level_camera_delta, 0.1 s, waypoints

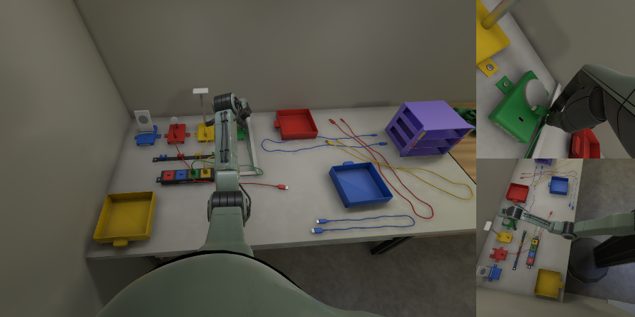R 30 673 728, 42 90 7, -7 -4 100, 0, tips 20 49 149, 22 65 151, 8 53 80, -14 50 71. Base. Head -17 51. Camera 720, 0 78 62, 100 0 0

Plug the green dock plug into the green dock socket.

R500462468501491495500t501512497i502488497m500500498r500501498 B500500500 E501500
